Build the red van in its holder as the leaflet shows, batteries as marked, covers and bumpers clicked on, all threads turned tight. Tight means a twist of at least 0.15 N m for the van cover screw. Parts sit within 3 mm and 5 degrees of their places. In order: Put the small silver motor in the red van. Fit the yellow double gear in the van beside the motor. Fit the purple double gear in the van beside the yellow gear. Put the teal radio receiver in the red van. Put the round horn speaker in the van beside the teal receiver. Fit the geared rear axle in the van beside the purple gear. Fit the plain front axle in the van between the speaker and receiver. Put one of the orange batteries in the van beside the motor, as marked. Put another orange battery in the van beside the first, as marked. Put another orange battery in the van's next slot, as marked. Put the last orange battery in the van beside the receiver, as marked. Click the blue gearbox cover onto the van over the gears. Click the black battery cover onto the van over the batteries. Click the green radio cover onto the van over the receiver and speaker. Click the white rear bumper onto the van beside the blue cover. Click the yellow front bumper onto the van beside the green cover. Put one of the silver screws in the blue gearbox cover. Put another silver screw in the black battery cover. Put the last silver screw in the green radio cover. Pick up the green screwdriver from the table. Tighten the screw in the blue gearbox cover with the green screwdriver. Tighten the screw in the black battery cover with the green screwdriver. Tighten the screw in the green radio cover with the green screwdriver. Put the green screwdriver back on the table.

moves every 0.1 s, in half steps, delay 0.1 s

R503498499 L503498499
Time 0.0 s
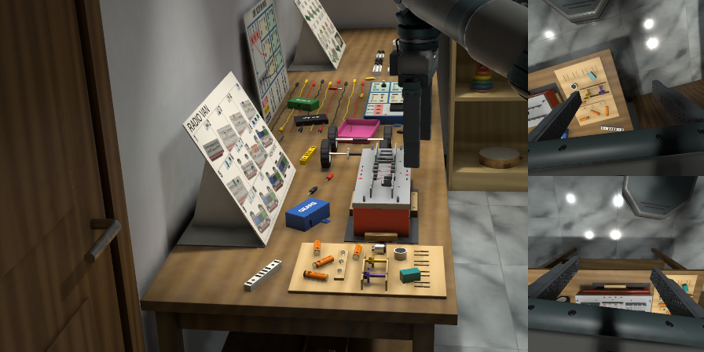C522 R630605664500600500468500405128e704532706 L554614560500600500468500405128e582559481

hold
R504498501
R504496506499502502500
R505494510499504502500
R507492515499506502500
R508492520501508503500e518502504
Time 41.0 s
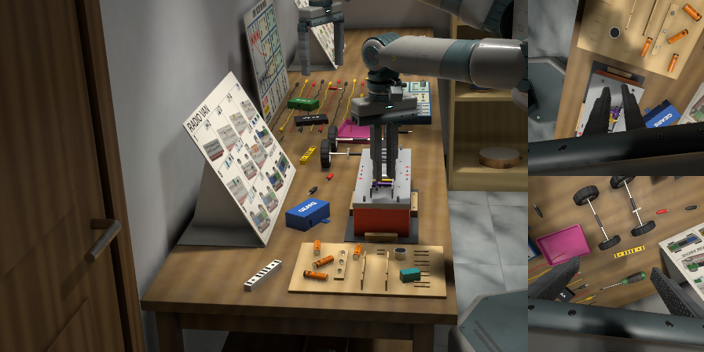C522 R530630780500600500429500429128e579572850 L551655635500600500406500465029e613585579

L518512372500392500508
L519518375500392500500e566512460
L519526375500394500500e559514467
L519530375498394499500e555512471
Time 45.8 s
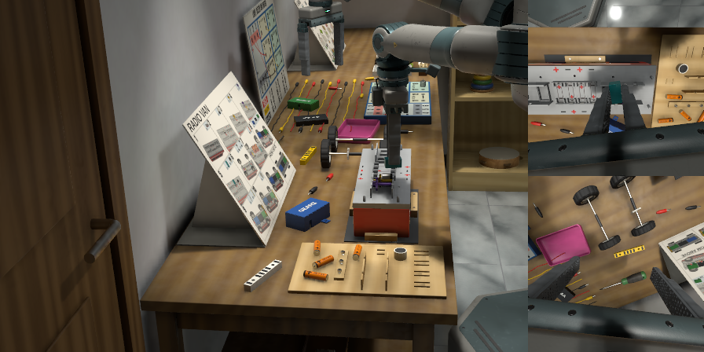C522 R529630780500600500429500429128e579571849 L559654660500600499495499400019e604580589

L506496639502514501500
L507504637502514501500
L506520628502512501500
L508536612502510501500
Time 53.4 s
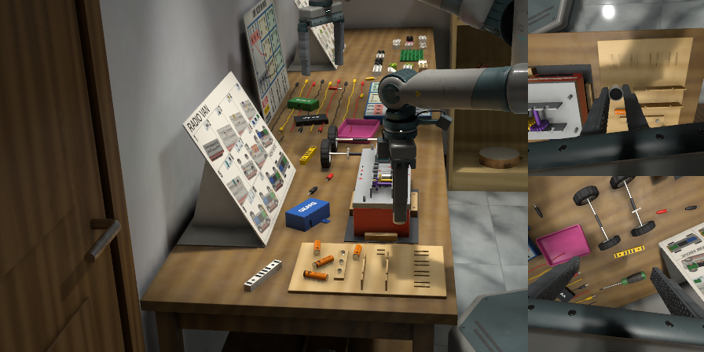C522 R530630780500600500429500429128e579571849 L556667619499600499493499400024e626591570

L511426615501504498500
L512438624500504500500e438458547
L510448628500504500500e433458554
L511456632500504500500e428462563
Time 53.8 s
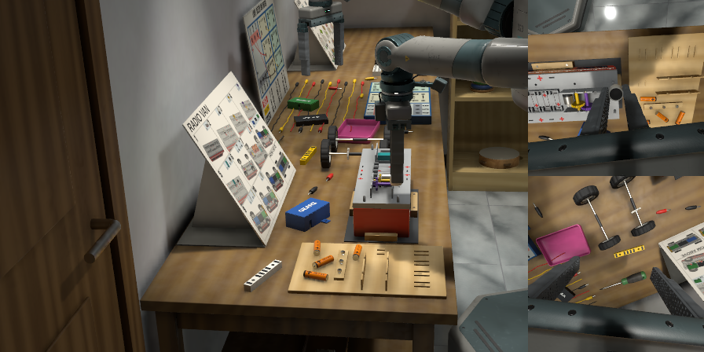C522 R529630780500600500429500429128e579571849 L557655639500600499491499400024e618584577

L512466635503506499500e426470568
L511472636e425470575
L511478636503506499500e423476582
L513484637e425478587
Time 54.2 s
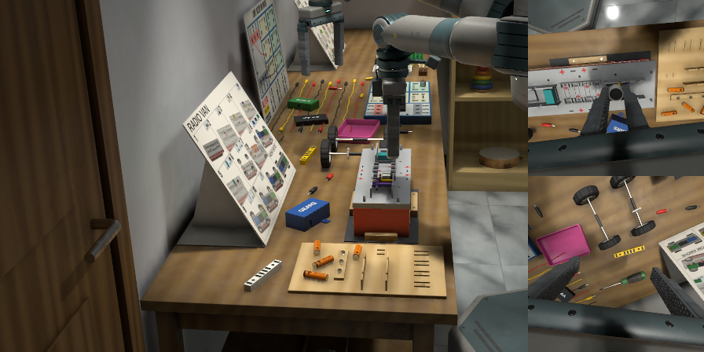C522 R529630780500600500429500429128e579571849 L559649662500600499488499401024e605577588

L513490637502504501500
L513498637502504501500
L511504636502506501500
L512514635
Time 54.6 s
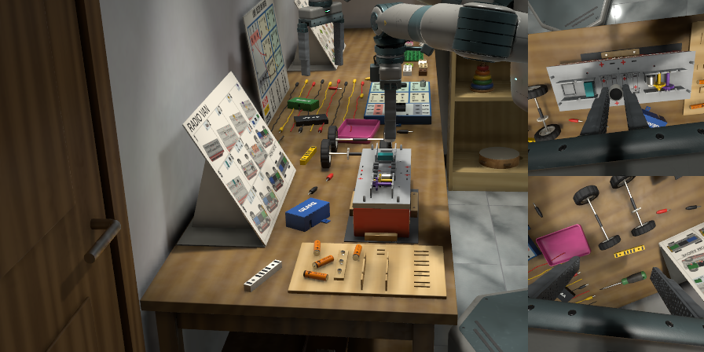C522 R529630780500600500429500429128e579572849 L561648686500600499485499401024e593574604

L511524632502504501500
L510544617502504501500e445520601
L509560597502504501500e455530588
L507568560
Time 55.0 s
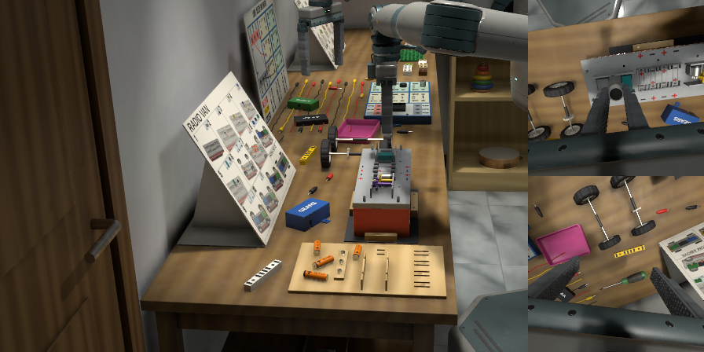C522 R529630780500600500429500429128e579571849 L563653708500600499483499402024e582575624

L505560527
L502538505
hold
hold
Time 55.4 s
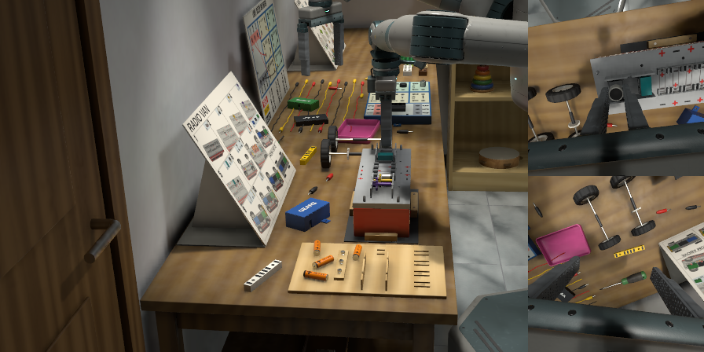C522 R529630780500600500429500429128e579571849 L563663713500600500482500402024e578580631

hold
hold
L503502499
L503504499
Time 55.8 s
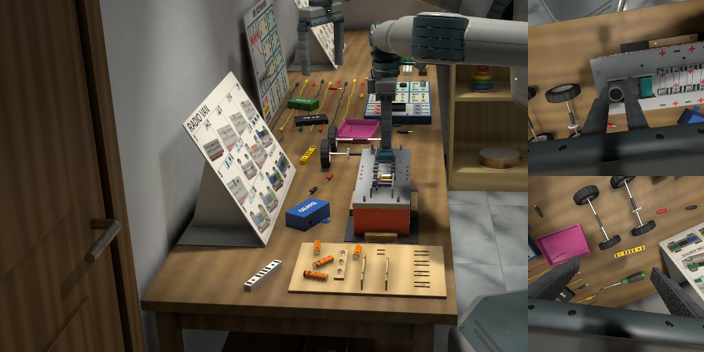C522 R529630780500600500429500429128e579571849 L563663714500600500482500402024e578581631

L504508500
L503508499
L503508499
L503508499
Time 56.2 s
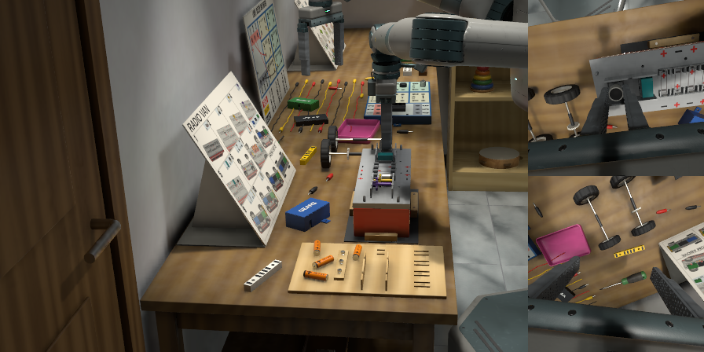C522 R529630780500600500429500429128e579571849 L563665714500600500482500402024e577582631

L503508499
L503510499
L503508499
L503508499
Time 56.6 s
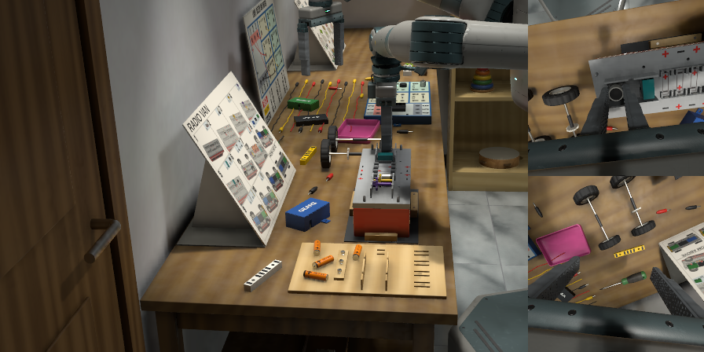C522 R529630780500600500429500429128e579571849 L563666713500600500482500402024e577583631

hold
hold
L503498499
hold
hold
L503498499500500500500
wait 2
R510496519 L502498501500500500510
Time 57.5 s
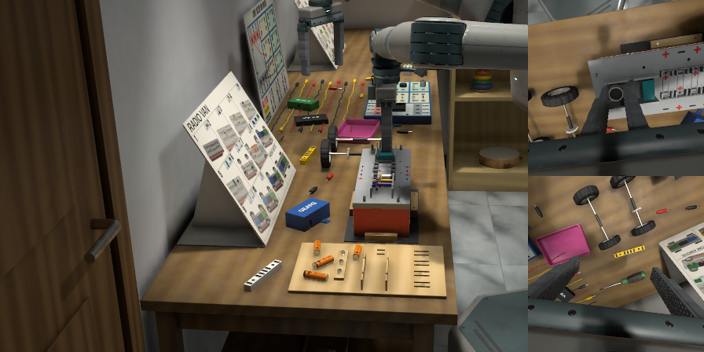C522 R529630780500600500429500429128e579571849 L564667713500600500482500402024e577583631

R520494544
R530492575
R537492595 L503498499
R541490607
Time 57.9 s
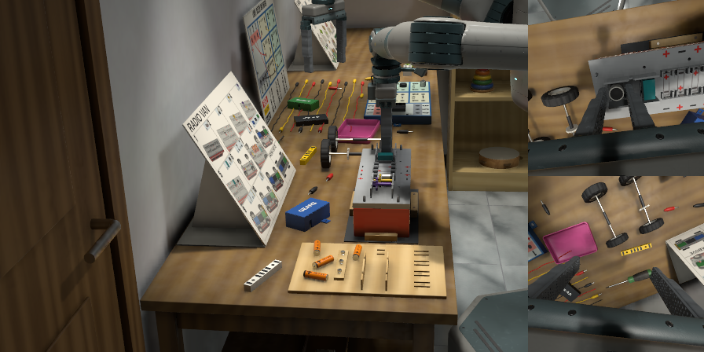C522 R533630789500600500429500429128e583573854 L564667714500600500482500402034e577583632

R544490610 L501494498
R543490610e574526566 L497474503
R543492603 L491452514
R536492588 L471444543
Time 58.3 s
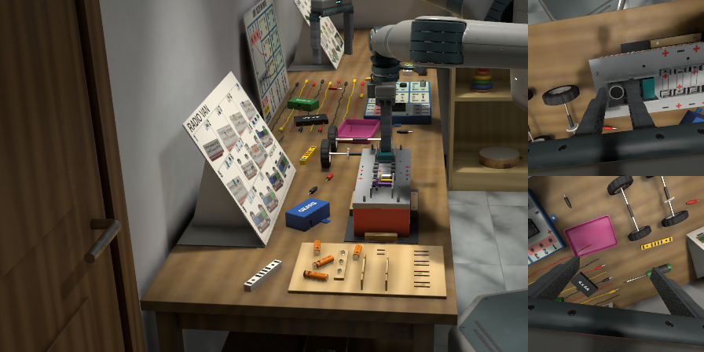C522 R540628808500600499429499429128e596578867 L563665714500600500482500402034e577583631

R528494568 L451450574500502500495
R517496540 L432468598
L423484610500500500492
R505498504502500501500 L422502614e479516631
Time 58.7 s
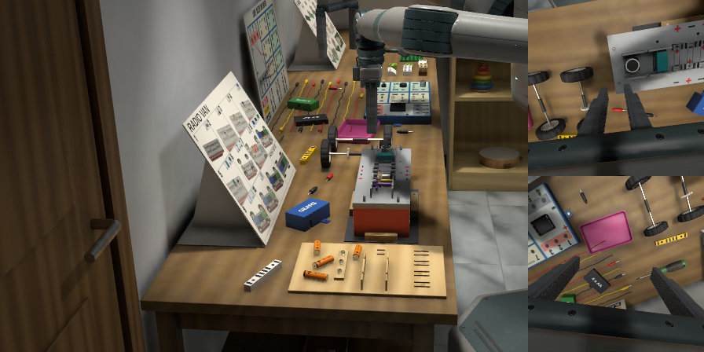C522 R544628819500600499429499429128e605582874 L554657727501600499481500402026e575579642

L422516612501500503500
L428536603
L437554590
L458564561
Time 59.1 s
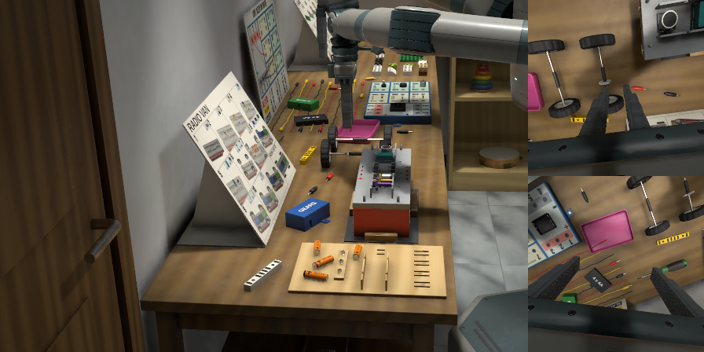C522 R544628819500600500429500429128e605582874 L541661746501600499481500402026e572583665

L478562530
L493542508
L500522500
hold
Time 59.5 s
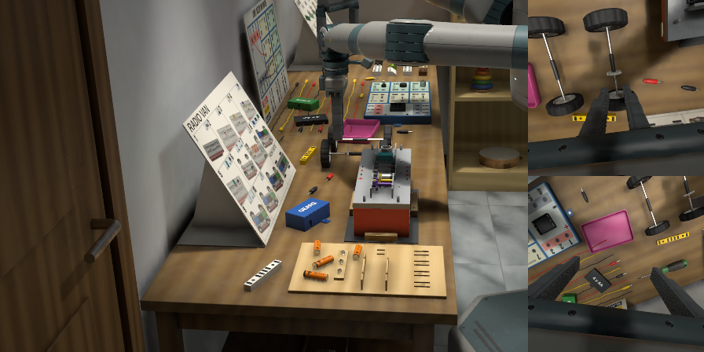C522 R544628819500600500429500429128e605582874 L537670752501600499481500402026e571591675

hold
hold
hold
hold
R501496496 L502498494
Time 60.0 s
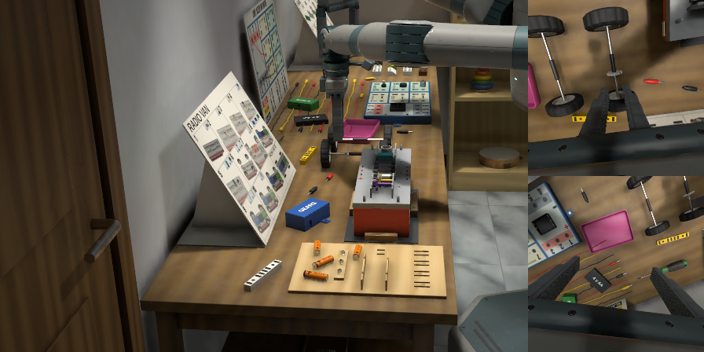C522 R544628819500600500429500429128e605582874 L537671752500600500481500402026e571592675

hold
hold
hold
hold
L504512500
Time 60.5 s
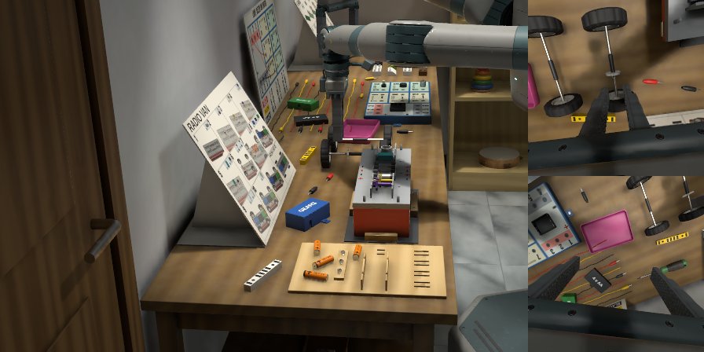C522 R544628819500600500429500429128e605582874 L537671752500600500481500402026e571592674

L504530501e501514509
L504546501500502500500
L502552501
L503546499
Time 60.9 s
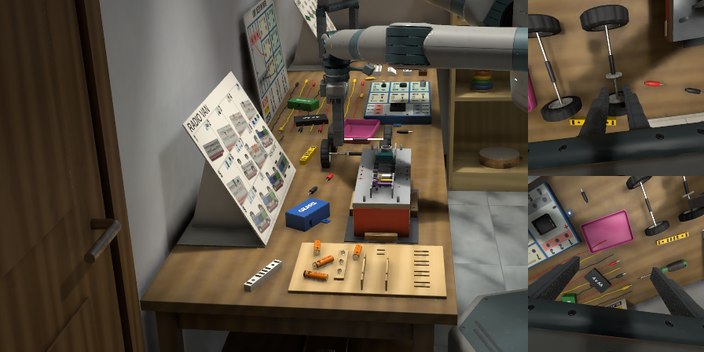C522 R544628819500600500429500429128e605583874 L537675752500600500481500402026e571594675

L503536499
L503520499
hold
hold
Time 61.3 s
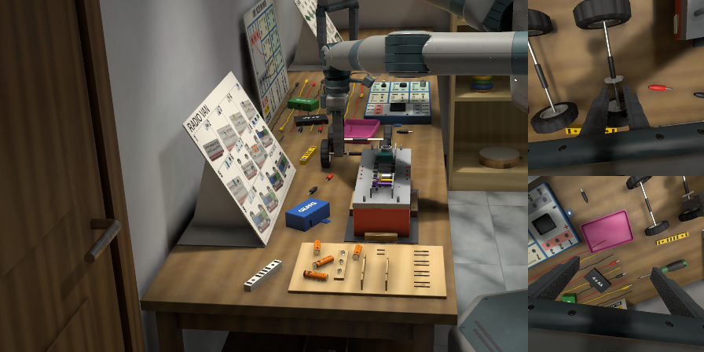C522 R544628819500600500429500429128e605583874 L537683752500600500480500402026e571598676

L503498499500500500474
hold
hold
hold
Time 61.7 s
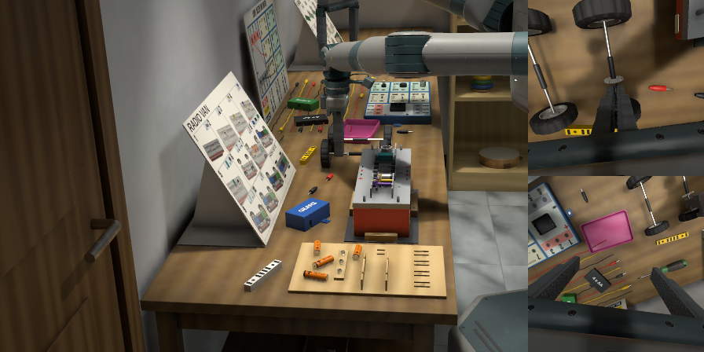C522 R544628819500600500429500429128e605583874 L537683752500600500481500402005e571598676

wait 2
L501470496
L503440492
L501404479
L504386465e504430465
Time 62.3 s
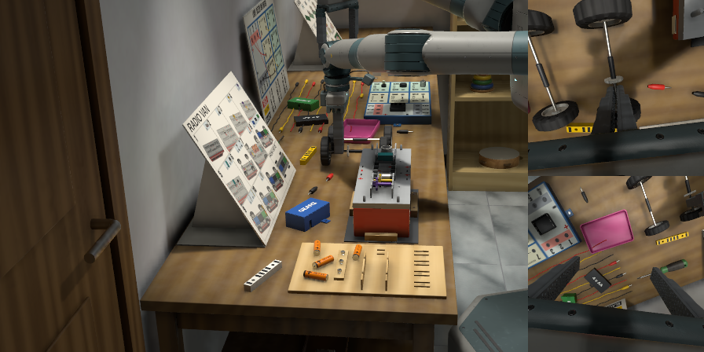C522 R544628819500600500429500429128e605583874 L537679752500600500480500402005e571596675

L505380440
L508388422501500498500
L507404400
L508420388
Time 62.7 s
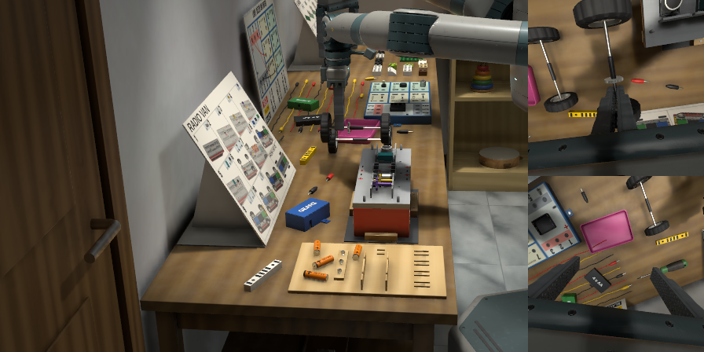C522 R544628819500600500429500429128e605582874 L537660744499600500480500402005e572584665

L508436375e520462390
L510450369e525468386
L510462363
L509474360
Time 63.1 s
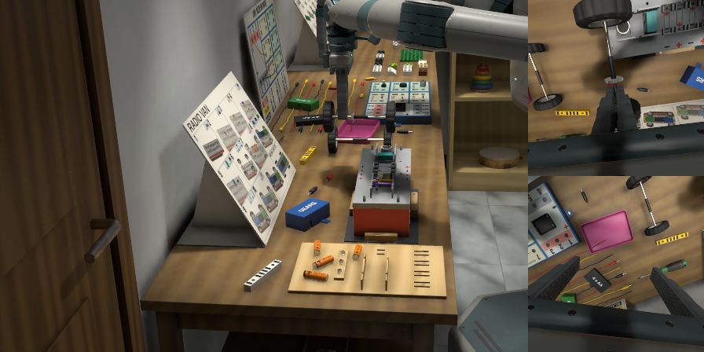C522 R544628819500600500429500429128e605582874 L538649726500600501480500402005e575576646

L509482360498498499500
L510490359
L510496359e547504391
L510502359e550510395
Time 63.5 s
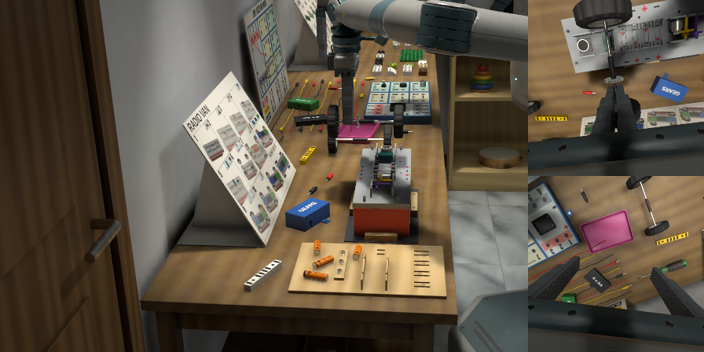C522 R544628819500600500429500429128e605582874 L539644700500600500481500402005e581575625

L509510360e555510399
L511516361
L508524362
L509532367500498500500
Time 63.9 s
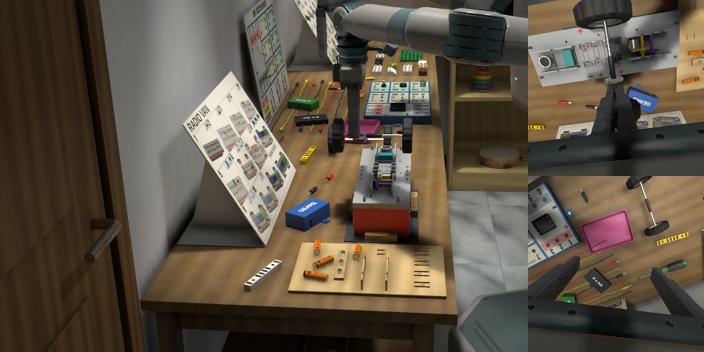C522 R544628819500600500429500429128e605582874 L540646676500600500481500402005e590577606

L507548377
L507560394e543538441
L507564430
L504556465
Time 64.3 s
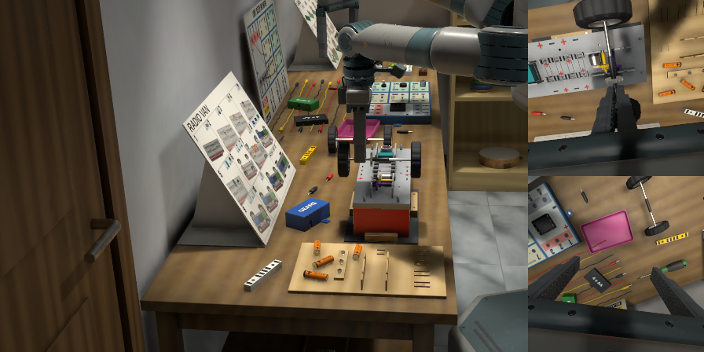C522 R544627819500600500429500429128e605582874 L540654654500600501482501402005e600583592

L503538491
hold
hold
hold
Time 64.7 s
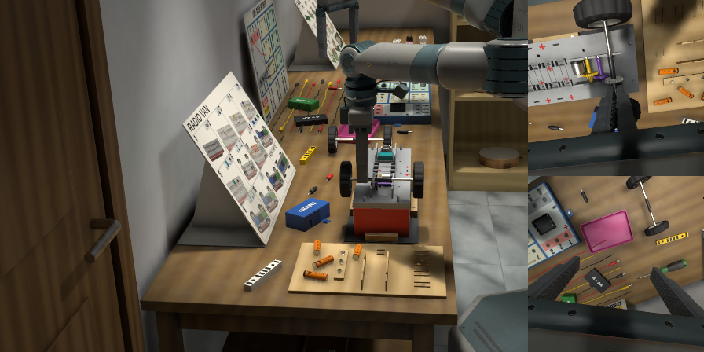C522 R544628819500600500429500429128e605582874 L541662650500600500482500402005e601587590

hold
L502500501
L501504503
L501508503
L502510501
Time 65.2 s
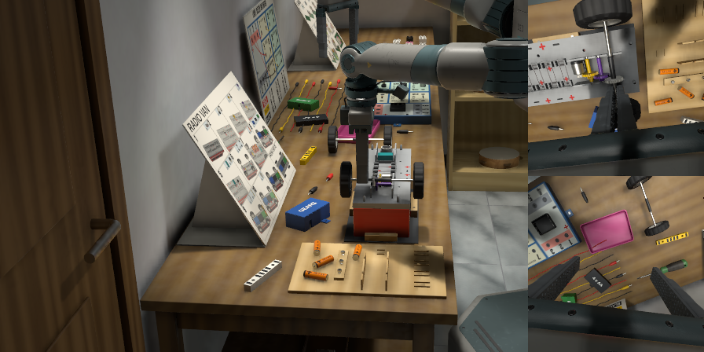C522 R544628819500600500429500429128e605582874 L541662650500600500482500402005e601587590

L503510499500502500500
L503512499
L503512499
L503512499
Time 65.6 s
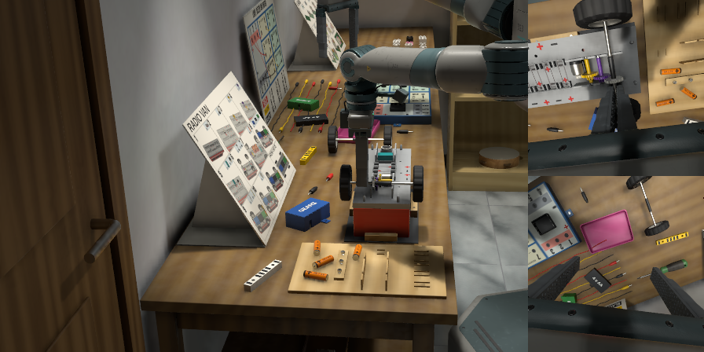C522 R544628819500600500429500429128e605582874 L541664650500600500481500402005e601589590

L503510499
L503510499
hold
hold
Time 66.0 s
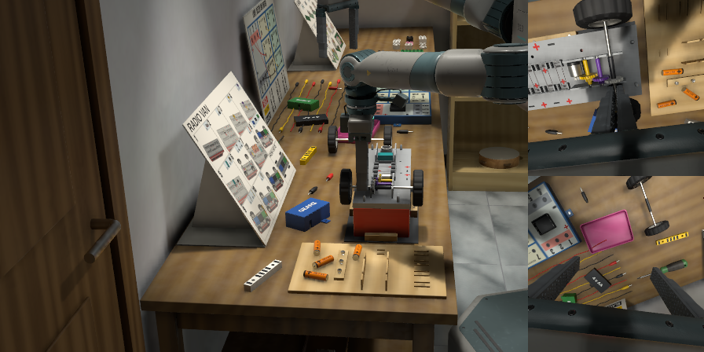C522 R544628819500600500429500429128e605582874 L541666650500600500481500402005e601590590

R502514477500490500500 L503502499500500500511
R502534454500480500468
R502558426500468500500
R502574409500460500460e452500469
